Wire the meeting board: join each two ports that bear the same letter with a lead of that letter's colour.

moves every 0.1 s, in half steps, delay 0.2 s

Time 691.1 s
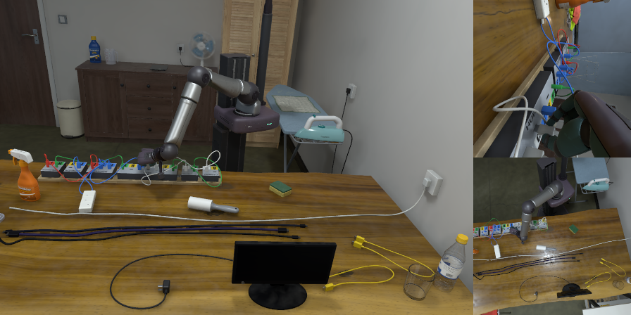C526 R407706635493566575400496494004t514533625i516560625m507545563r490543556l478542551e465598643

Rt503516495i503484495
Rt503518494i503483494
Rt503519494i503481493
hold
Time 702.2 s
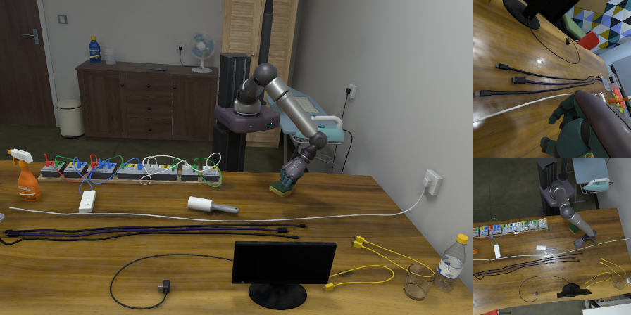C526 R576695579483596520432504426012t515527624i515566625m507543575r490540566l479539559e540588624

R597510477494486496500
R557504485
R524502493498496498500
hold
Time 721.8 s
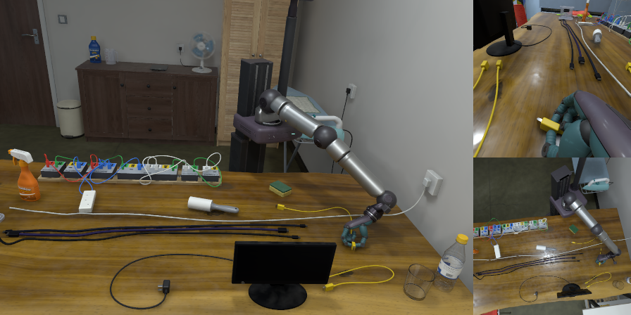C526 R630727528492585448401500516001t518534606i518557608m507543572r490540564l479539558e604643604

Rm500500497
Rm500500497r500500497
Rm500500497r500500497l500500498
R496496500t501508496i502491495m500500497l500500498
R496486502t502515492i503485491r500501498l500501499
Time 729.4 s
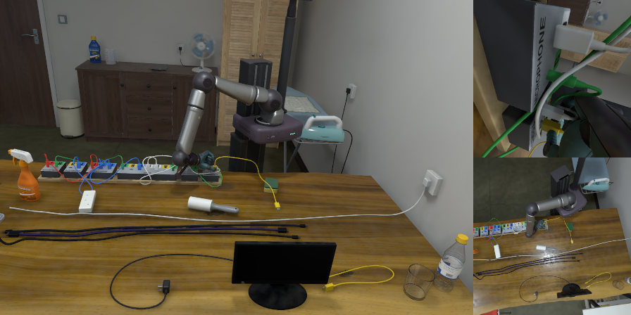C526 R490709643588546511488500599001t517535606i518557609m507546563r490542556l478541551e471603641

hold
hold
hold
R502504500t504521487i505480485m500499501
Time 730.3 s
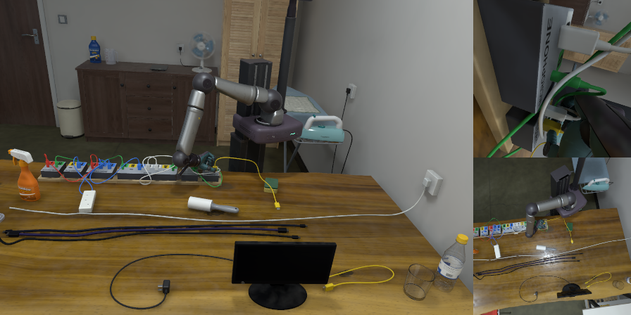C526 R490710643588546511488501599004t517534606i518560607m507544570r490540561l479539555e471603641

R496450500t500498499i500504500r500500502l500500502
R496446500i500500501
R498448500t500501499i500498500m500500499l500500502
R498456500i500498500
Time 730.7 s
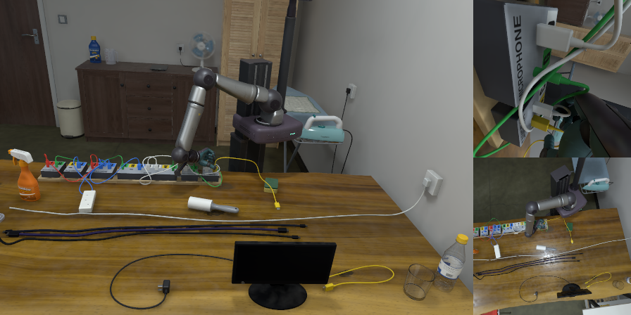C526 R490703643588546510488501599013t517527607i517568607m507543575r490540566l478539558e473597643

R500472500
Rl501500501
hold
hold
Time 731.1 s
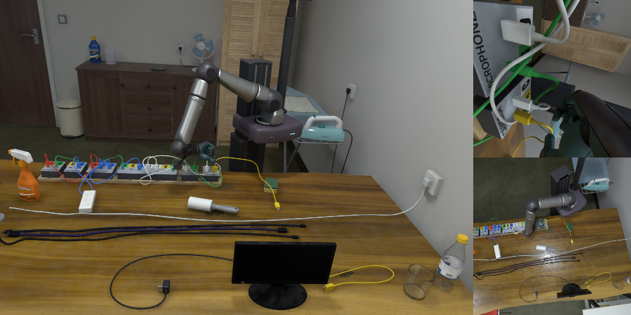C526 R489696643588546511488501599012t517528606i517566608m507543574r490540566l478539559e474592644

hold
Rt500497504i499504506
Rt500487514i497516515
Rt501473518i497530517
Rt498467513i499533509
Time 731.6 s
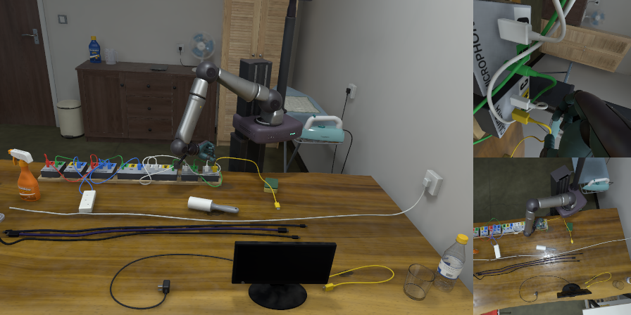C526 R489696643588546511488501599018t518524612i516572615m507543574r490540566l479539560e474592644

Rt498474504
Rt497485498i501510498
Rt499494498
hold
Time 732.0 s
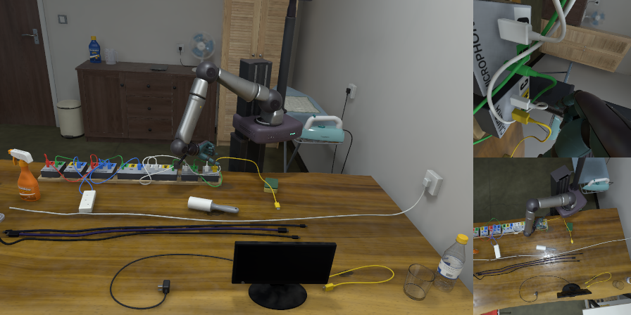C526 R489696643588546511488501599068t516491624i515605624m507543574r490540566l479539560e474592644

hold
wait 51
R502482500500498502500t500510501i500495501
R506464496500494508500t500517501i500488501
R515446481499480524500t500516501i500488501
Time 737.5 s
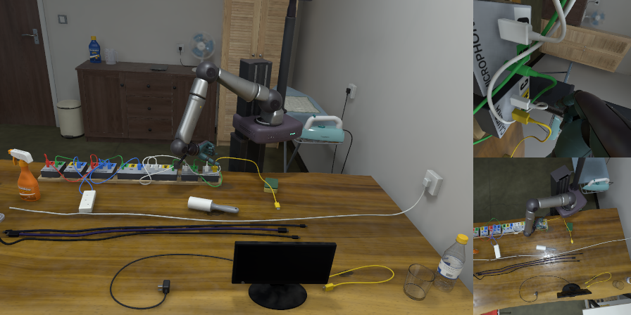C526 R489695643588546511488501599068t515490623i515603624m507543574r490540566l479539560e474592644

R526440467498466540500t500514500i500491499
R534450456495454552500t500514500i500491499
R538466454491450557500t500514500i500489500
R540484454487450557500t500513500i500487500
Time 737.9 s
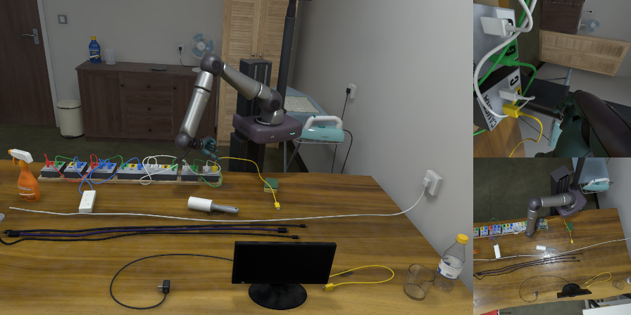C526 R491687640578559522475498597044t515508624i515590625m507543574r490540566l479539560e485577639

R542492454485450557500t500510500i500488500
R545496449481450555500t500508500i500488500
R549498445477448551500t500497500i500498500
R553500441473446548500t500503499i500494499m500500499r500500499l500500499
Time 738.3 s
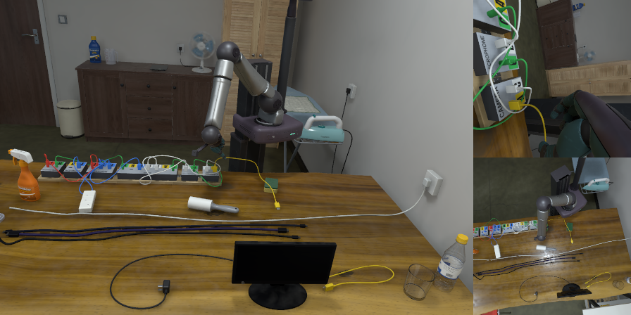C526 R497686632543583535448491585021t515523624i515575625m507543574r490540566l479539560e502565632

R555502439470446546500t500503500i500495500m499500500r500501500l500499500
R557504435468444542500t500503500i500496500l500499500
R556506433468444538500t500502501i500497501m500500501l500500501
R558506431466442534500t500505499i500494499m500501500r500500499l500501499
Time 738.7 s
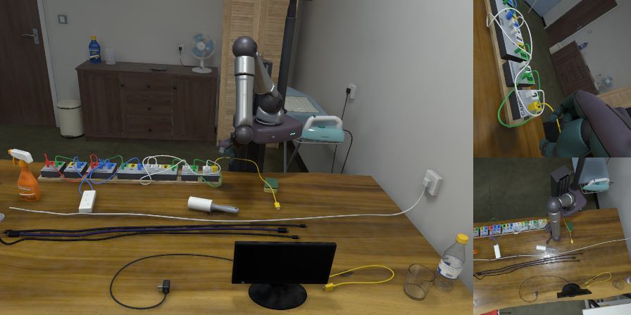C526 R504686621505596528426485566015t515526624i515568625m506543573r490540566l479539559e518560624

R558506431466440532500t500501500i500498500m500500501r500499500l500501500
R560506429463438528500
R560508427465436524500
R558508423465434518500e566528454
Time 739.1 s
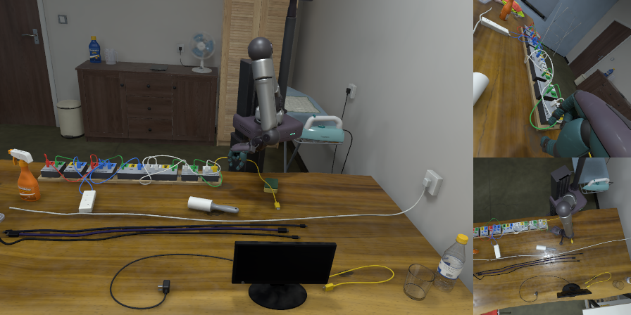C526 R513687608478597506411478539011t515528624i515565625m506543574r490540566l478539559e533561616

R558508421467434516500e560532455
R558508419469432512500e554536459
R560510417472430509500e552538461
R561510413476428507500e538536466
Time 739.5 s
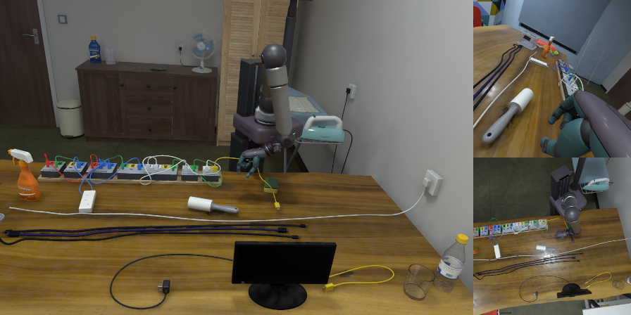C526 R524689593471592475404472507012t515527624i515566625m506543575r490540566l478539560e544566608

R559508411480426505500
R559508407482426503500
R559508403486424503500
R562508395492424502500
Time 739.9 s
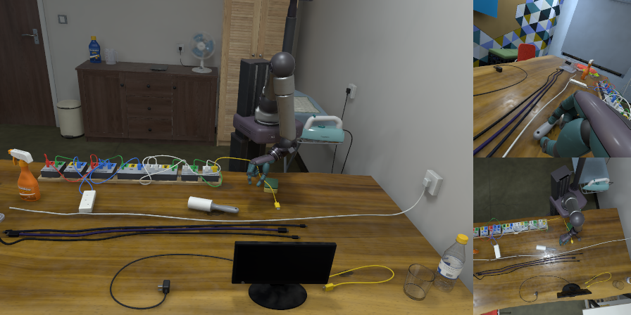C526 R535691576484587453411466469012t515527624i515566625m506543575r490540566l478539560e550572603

R566508388498424504500
R568506384504424504500
R566506384508424508500
R566504380515428511500
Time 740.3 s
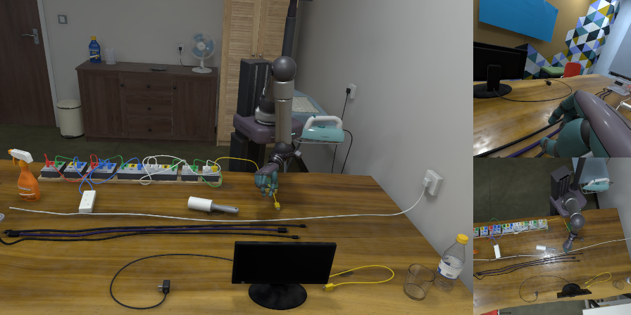C526 R548692557506584447434464434012t515527624i515566625m506543575r490540566l478539560e550574602

R568504378519430517500
R571504374521432521500
R573504374523436527500
R573504372526442533500
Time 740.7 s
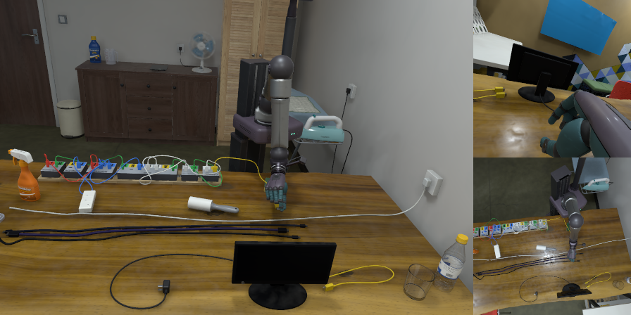C526 R562694536522590462471468410012t515527624i515566625m506543575r490540566l478539560e548573602

R577504370524450541500
R579506372523458547500
R583508375519464553500
R582508383513470557500
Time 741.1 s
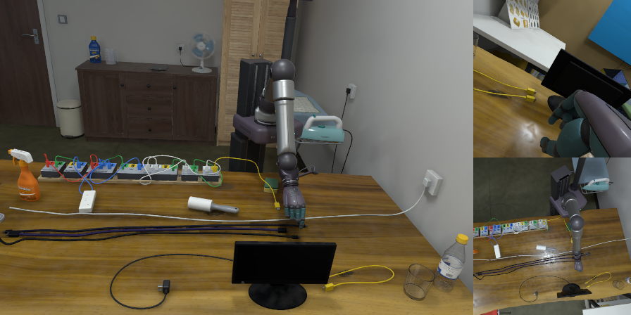C526 R575697515512598483510482402012t515527624i515566625m506543575r490540566l478539560e555580597

R580512392505474562500
R575522402495482564500
R569534412489488561500
R553540439486492545500
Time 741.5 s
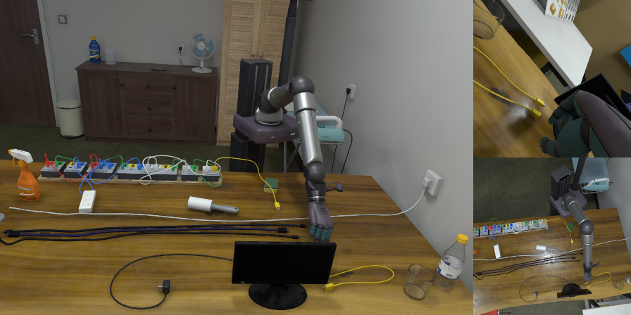C526 R590700492475596491532499405012t515527624i515566625m506543575r490540566l478539560e579598594

R532540466489496527500
R511526487493498512500
R502512496
hold
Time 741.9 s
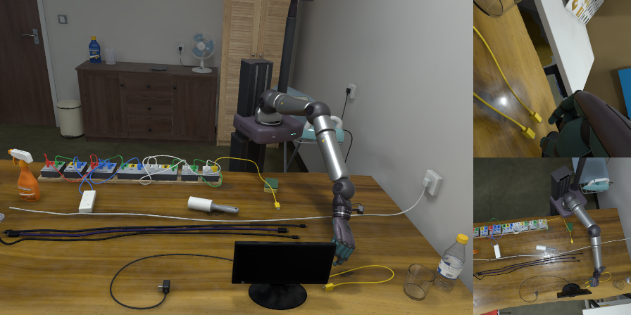C526 R596706484456589485536501407012t515527624i515566625m506543575r490540566l478539560e590617594

hold
hold
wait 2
R496498502
R492498502
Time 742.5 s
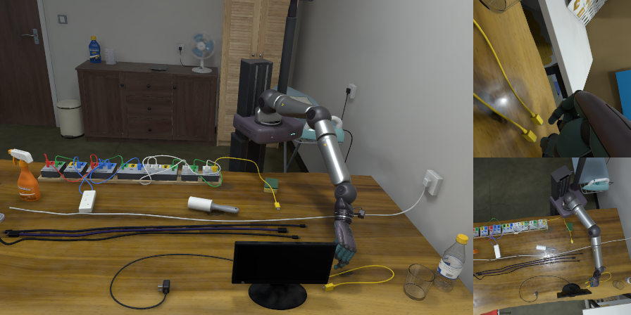C526 R597707484455588483536501407012t515527624i515566625m506543575r490540566l478539560e591618594

hold
hold
hold
R484528495
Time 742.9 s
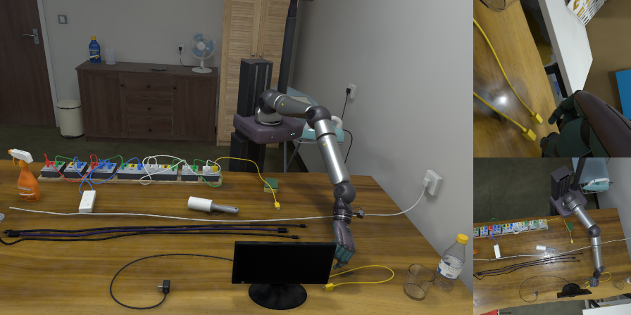C526 R596707484455588483536501407012t515527624i515566625m506543575r490540566l478539560e591618594

R471556490
R472574492500500498500
R484568495
R494552500
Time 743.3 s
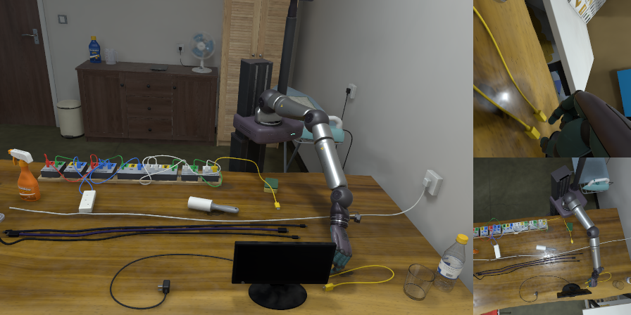C526 R592715482455588483536501407012t515527624i515566625m506543575r490540566l478539560e588625592

R498540502
R498522502
hold
R498500502
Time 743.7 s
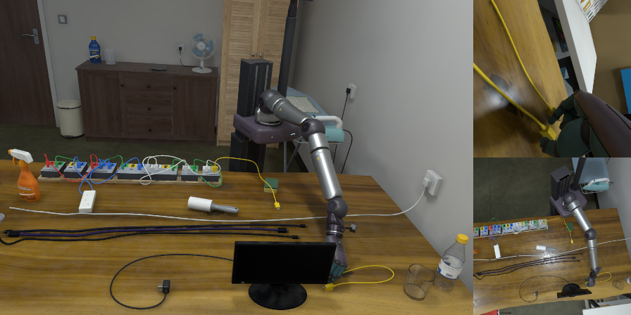C526 R592723482456588483536500407012t515527624i515566625m506543575r490540566l478539560e586632591

hold
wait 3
R500498502
hold
hold
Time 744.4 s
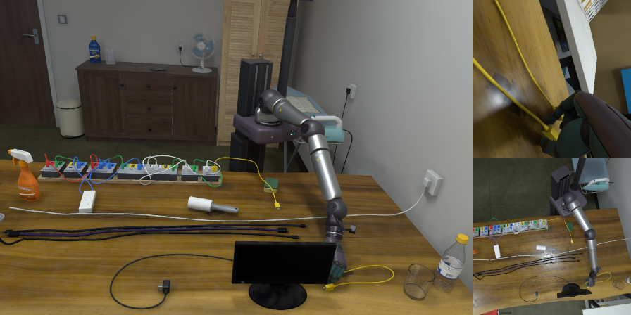C526 R592723482456588483536500407012t515527624i515566625m506543575r490540566l478539560e586633592

R500498502
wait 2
Rt500504500i500495500
hold
Rt500504500i500495500
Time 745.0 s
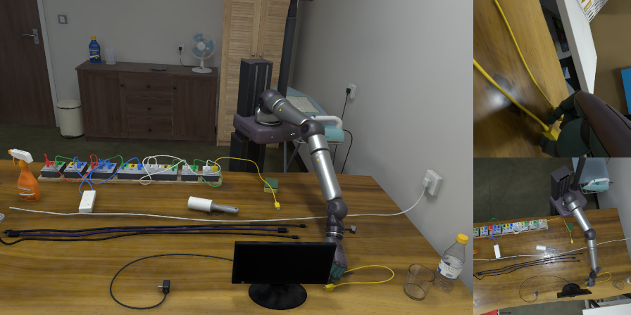C526 R592723482456588483536500407011t515528624i515565626m506543575r490540566l478539560e586633592

Rt500504500i501495500
Rt500504500i501495500
Rt500504500i501495500
Rt500504500i500494500
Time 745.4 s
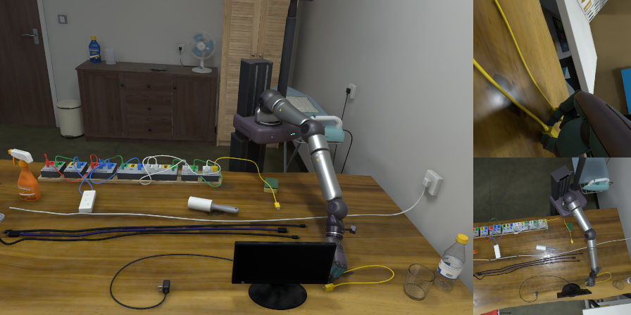C526 R592723482456588483536500407003t515533624i516559626m506543575r490540566l478539560e586633592

Rt500506498i500493497m500500499r500501499l500500499
Rt501513496i502487495m500500497r500500497l500500497
Rt502519493i503482492l501500497
Rt502518493i503483493m500500497r500500497
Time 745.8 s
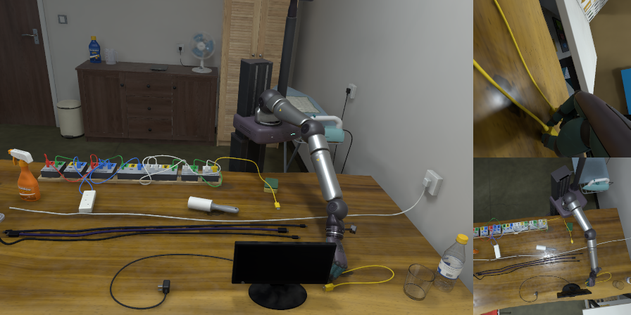C526 R592723482456588483536500407001t515534624i516556625m506543573r490540564l478540558e586633592

Rt502519493i503482492m500500497r500500497l501501498
Rm500500497r500500497l501500498
Rm500500497r500500497l500500498
Rm500500497r500500497l500500498
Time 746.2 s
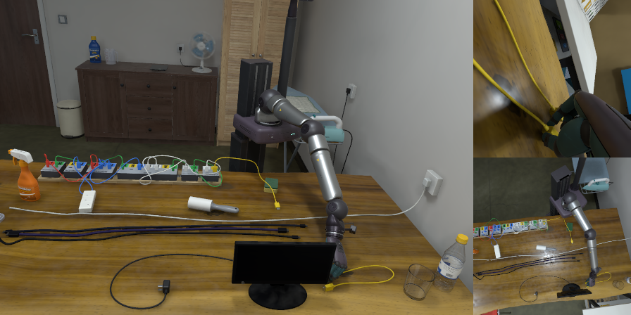C526 R592723482456588483536500407000t515535624i516556625m506543569r490540561l479540555e586633592

hold
R498492504m500500497r500501498l500501498
R498482504
R500462506m500500497r500501498l500501498
R503440510500502498500
